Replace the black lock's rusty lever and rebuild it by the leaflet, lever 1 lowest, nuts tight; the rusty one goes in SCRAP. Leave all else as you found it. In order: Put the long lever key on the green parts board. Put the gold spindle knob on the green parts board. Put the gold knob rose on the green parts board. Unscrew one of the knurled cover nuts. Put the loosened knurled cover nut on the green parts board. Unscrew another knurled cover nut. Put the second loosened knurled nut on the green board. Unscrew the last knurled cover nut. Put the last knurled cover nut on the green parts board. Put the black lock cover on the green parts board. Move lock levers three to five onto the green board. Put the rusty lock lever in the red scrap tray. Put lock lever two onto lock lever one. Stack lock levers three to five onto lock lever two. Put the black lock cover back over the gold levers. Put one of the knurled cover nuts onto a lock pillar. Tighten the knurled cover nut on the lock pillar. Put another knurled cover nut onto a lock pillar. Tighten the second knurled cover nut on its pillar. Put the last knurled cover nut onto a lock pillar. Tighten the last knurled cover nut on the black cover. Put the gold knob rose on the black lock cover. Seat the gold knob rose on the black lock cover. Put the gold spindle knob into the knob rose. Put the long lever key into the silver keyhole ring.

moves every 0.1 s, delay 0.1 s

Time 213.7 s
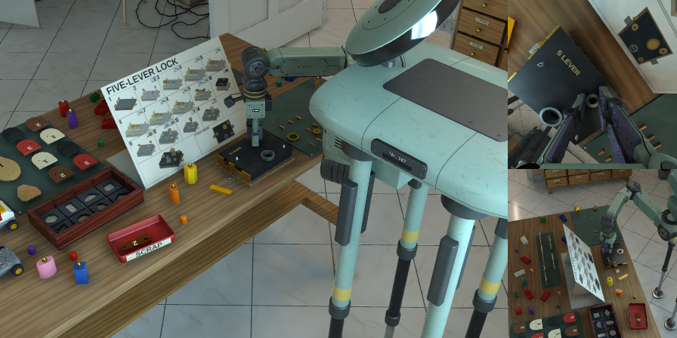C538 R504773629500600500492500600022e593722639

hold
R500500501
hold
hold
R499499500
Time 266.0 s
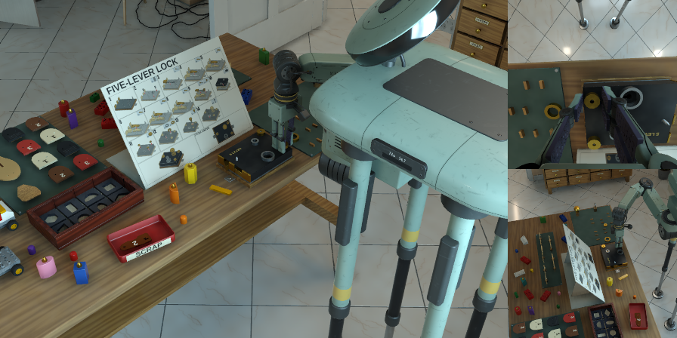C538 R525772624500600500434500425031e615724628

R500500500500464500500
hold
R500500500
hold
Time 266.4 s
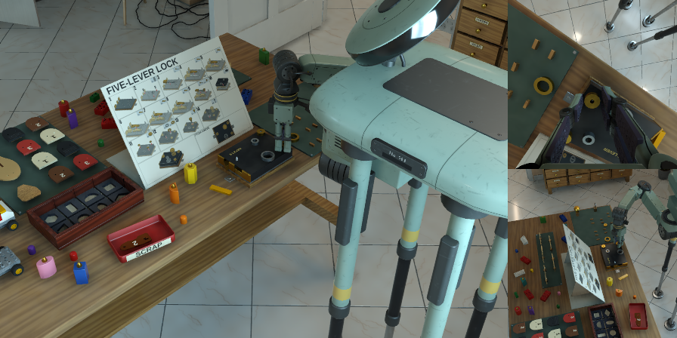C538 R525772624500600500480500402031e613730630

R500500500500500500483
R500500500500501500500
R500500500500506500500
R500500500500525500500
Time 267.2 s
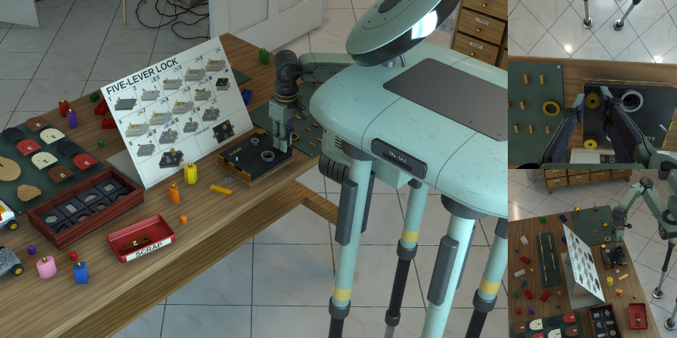C538 R525772624500600500425500434023e615723628

R500500499500557500500
R499500500500557500500
R499500500500558500500e500472489
R499500500500558500500e500482493
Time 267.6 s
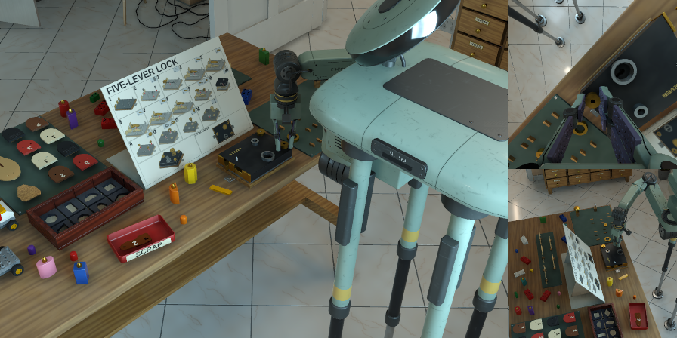C538 R525772624500600500401500510023e616713624

R499500500500558500500e500490496
R499500500500557500500e500503502
R499500500500558500500e500499500
R499500500500559500500e499503502
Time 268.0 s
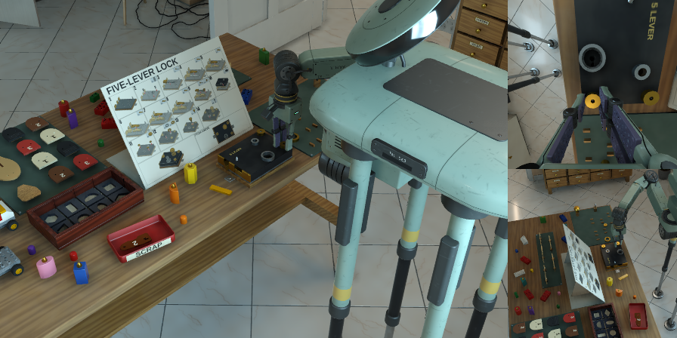C538 R525772624500600500441500581023e616708622

R499500500500557500500e499501501
R500500501500558500500e500505502
R500500501500559500500e500498499
R500500501500558500500e500498499
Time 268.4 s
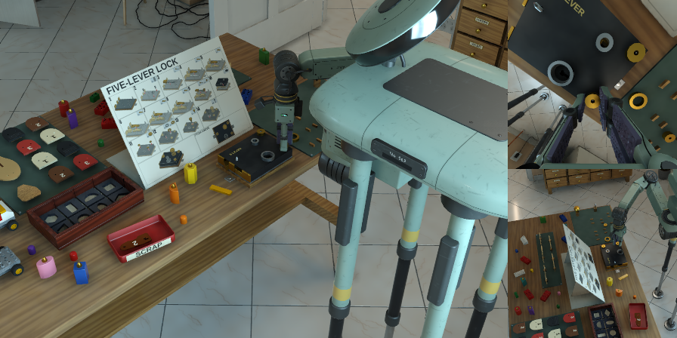C538 R525772623500600500519500598023e616709622

R500500500500559500500e500496498
R500500500500558500500e500501500
R500500500500558500500e500504502
R500500500500558500500e500501501
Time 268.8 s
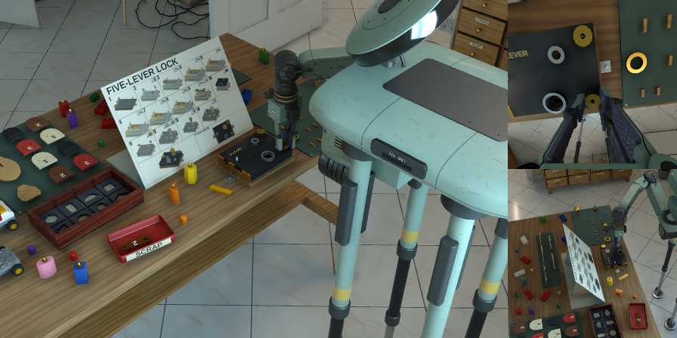C538 R525772624500600500586500552023e616708622

R500500500500558500500e500500500
R501500500500558500500e500498498
R501500500500559500500e501504501
R501500500500559500500e501497498
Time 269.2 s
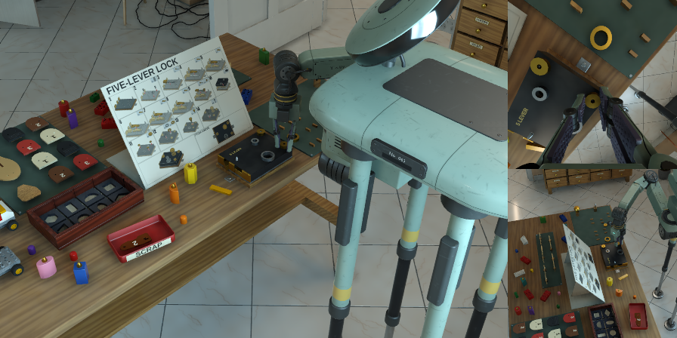C538 R525772624500600500596500472023e616708622

R501500500500555500500
R501500500500535500500
R501500500500514500500
hold
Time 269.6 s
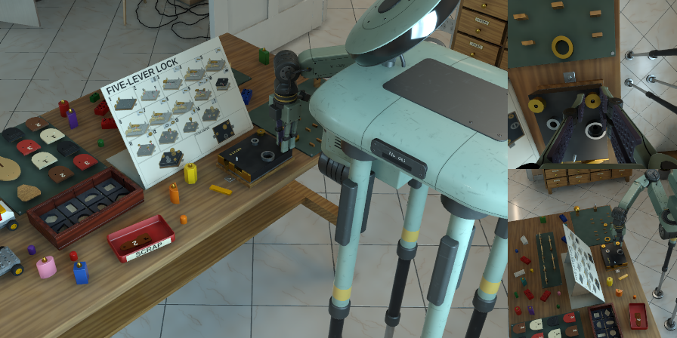C538 R525772624500600500561500421023e615704620

hold
R500500499500499500510
R500500499500494500508
R500500500500475500500e501515507
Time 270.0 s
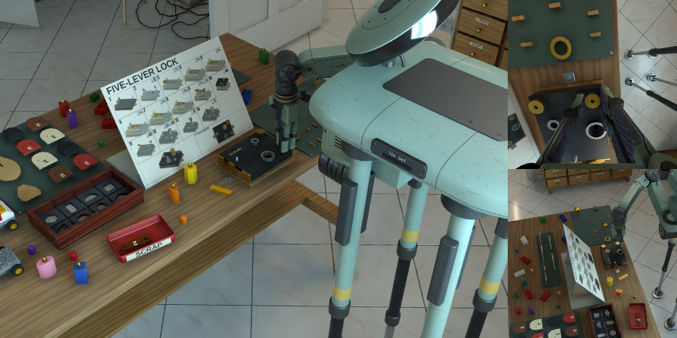C538 R525772624500600500562500421027e615704620

R500500501500455500500
R500501501500444500500
R500500500500442500500
R500500499500442500500
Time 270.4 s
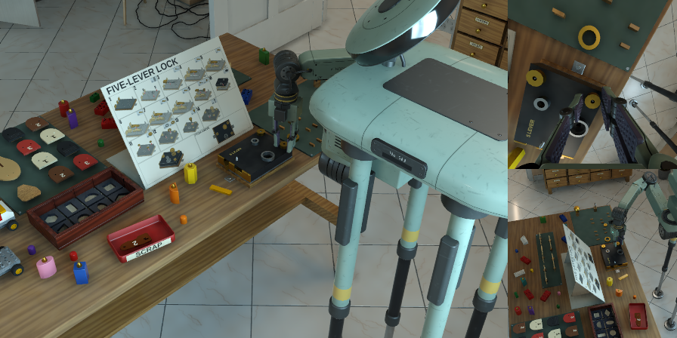C538 R525772624500600500596500473031e616712624

R500500500500442500500e498527510
R500500500501441500500
R500500500501442500500
R500500500500442500500e498505502
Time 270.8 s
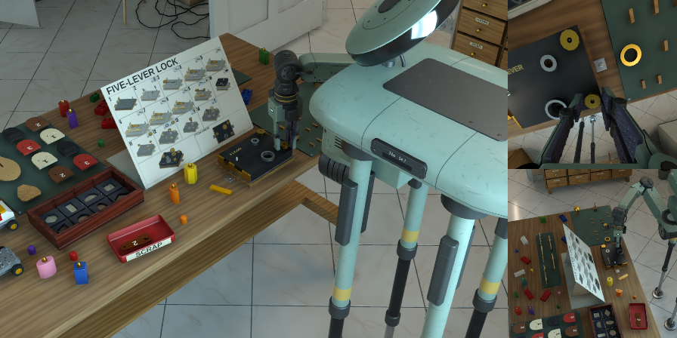C538 R525772624500600500585500553031e615723628

R500501500500443499500
R500500500500442499500e500496500
R500500500500443500500e500501500
R500500500500442500500e502498499
